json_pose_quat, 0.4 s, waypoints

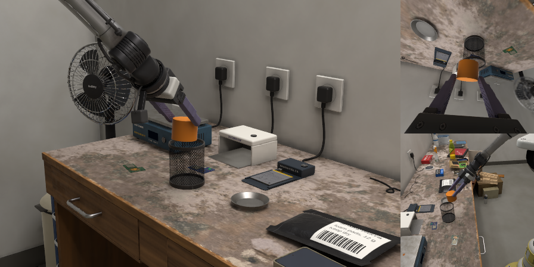R 490 260 167, 29 69 -66, -92 38 0, 54. Camera 646 -822 448, -11 96 -28, 99 11 0
{"arm": {"position": [0.490, 0.260, 0.167], "rotation": [0.341, -0.507, 0.758, 0.228], "gripper": 0.054}}

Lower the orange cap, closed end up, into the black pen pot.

{"arm": {"position": [0.493, 0.201, 0.153], "rotation": [0.355, -0.503, 0.752, 0.237], "gripper": 0.051}}
